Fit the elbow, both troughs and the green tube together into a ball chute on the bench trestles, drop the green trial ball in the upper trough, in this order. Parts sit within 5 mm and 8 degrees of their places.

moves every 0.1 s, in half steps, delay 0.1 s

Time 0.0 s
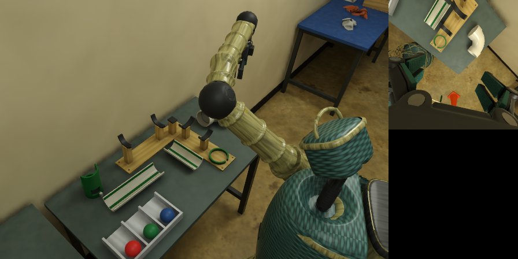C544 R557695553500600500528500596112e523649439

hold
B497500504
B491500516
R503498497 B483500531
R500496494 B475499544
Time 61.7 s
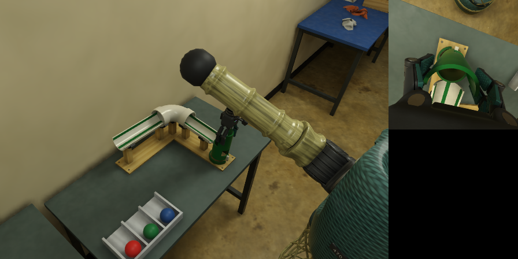C544 R549775525490599490436486424088e508633459

R501508501
R503504503
R504502504
R506500505
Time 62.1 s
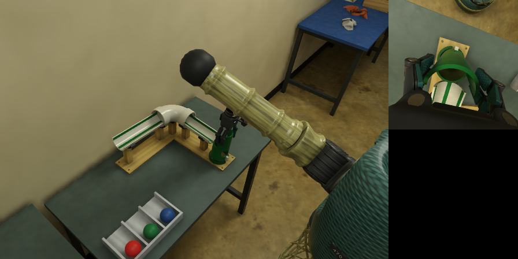C544 R549777526490599490436486424088e508635461

R504498504
R503500500503500500500
R501502496506500497500
R497504492505500494500
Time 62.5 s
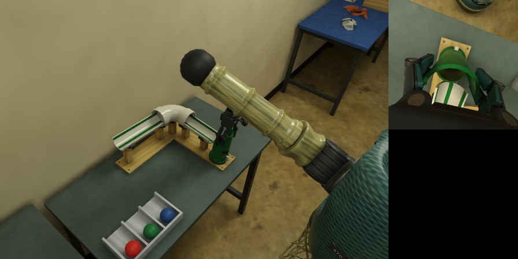C544 R550777527490599491436487424088e508635462

R494504492505500494500
R494504492507500496500
R494504492507500496500e494498480
R495506490505500494500e494500480
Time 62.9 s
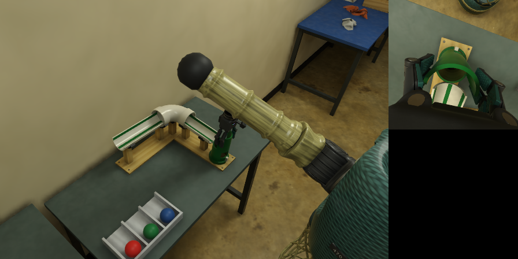C544 R549779525494600495436493424088e506636457

R495506490505500494500
R494504492507500496500
R494502495
R498500496501500499500
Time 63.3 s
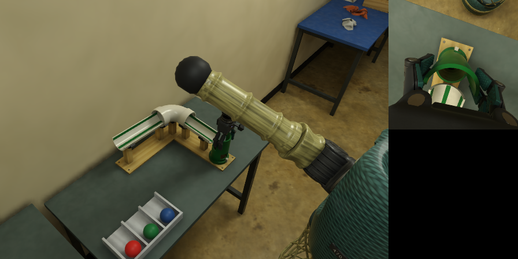C544 R547781524498600501436499423088e504637452

R501498499
hold
hold
R501498499501500501524
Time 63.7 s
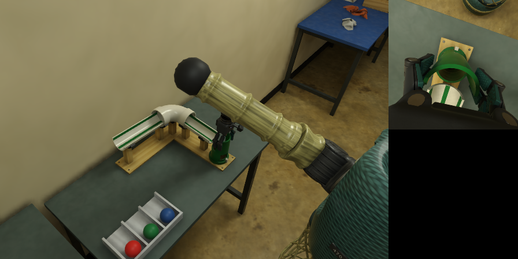C544 R547781523499600500436500423088e504637452

hold
R501498499500500500500
hold
hold
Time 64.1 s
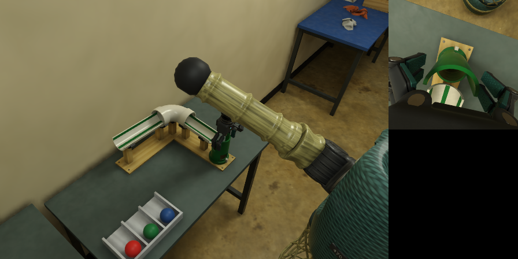C544 R547781523499600501436500423112e504637452

R500500500
hold
hold
R501488499
R500476497
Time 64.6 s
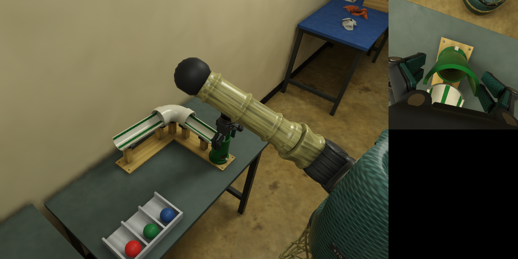C544 R547781523499600501436500423112e504637452

R497458494
R494446489500496500500
R482444472499488499500
R466452454496482496496
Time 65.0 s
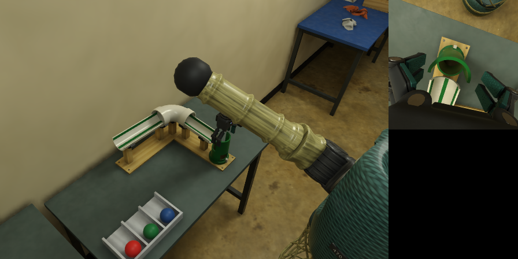C544 R546771522499600501438500422112e504633445

R447468434494474495500e499476411
R434486418493466493495e499480405
R429498412493462493500
R427504409491460495497
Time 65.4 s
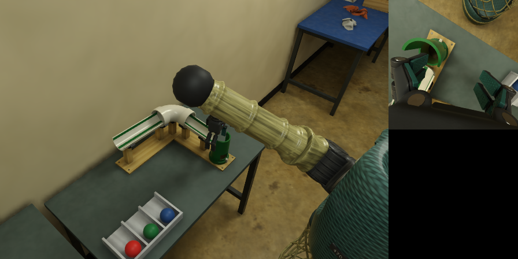C544 R533766506504600497456499410106e504628426

R425510407490460493500
R425516407489462495500
R428522407489462495500
R427524409487462496496
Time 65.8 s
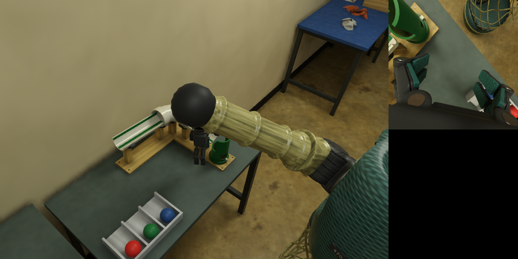C544 R517769486510599492485494401103e504628406

R427524409489462498500
R427524409487462499500
R428526407486462498497
R427526409486462498495
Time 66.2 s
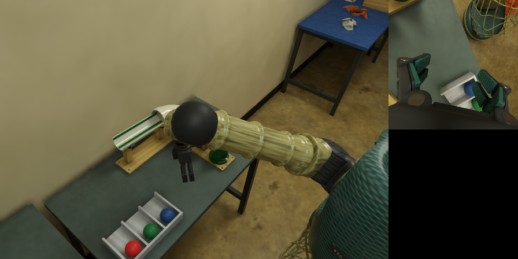C544 R500774465516598487514485402097e504631392

R424526409484464499500
R428524410484464499500
R428524410483464500500
R427524409483464500495
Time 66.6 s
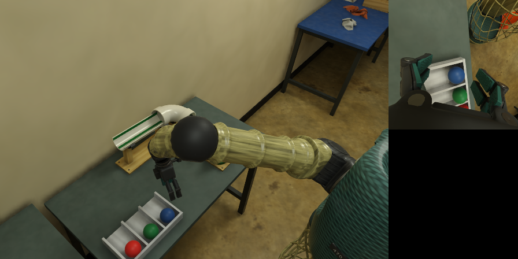C544 R484780445523596483541474412094e505635382

R425524410483464500500
R427524412483466503500
R434522421483470503500
R446518435486474503497
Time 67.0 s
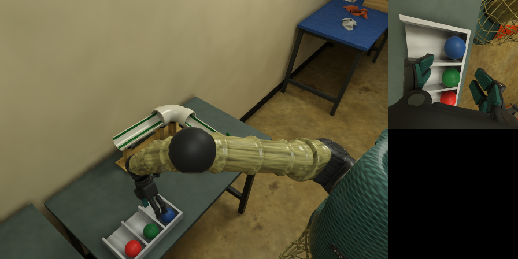C544 R468786425528593478563465430089e504641378

R463510454490482502500
R477506472493490502500
R491502489496496502500
R499500499
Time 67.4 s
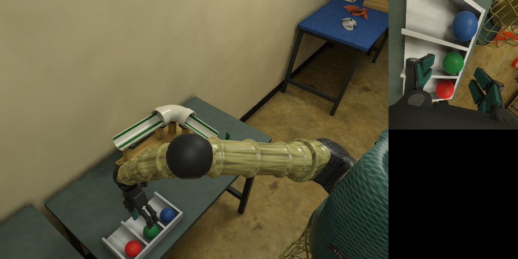C544 R461788416531592476571461441086e502645377

hold
hold
R501504499
R504510496
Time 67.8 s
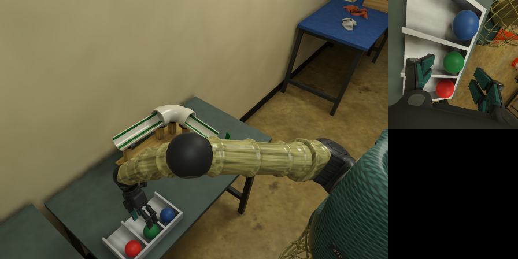C544 R461788416530592475571461441086e502645377

R508520494
R511530491
R514540488
R515544487
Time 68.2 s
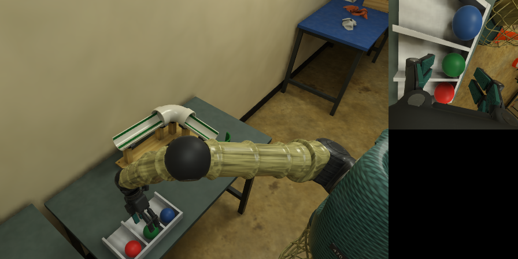C544 R462794414530592475571461441086e501647377

R515540487500502500500e492518506
R511532488e493512507
R510522493e494512503
R507514496e498508496
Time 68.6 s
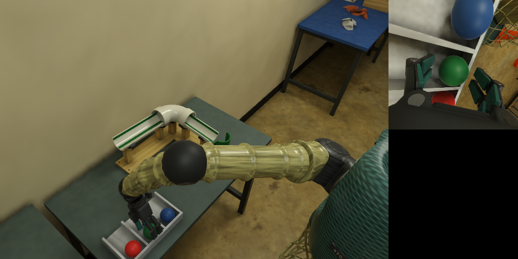C544 R465802412530592475570461441086e499652377

hold
hold
R500500500499500501460
R500500500500500500460
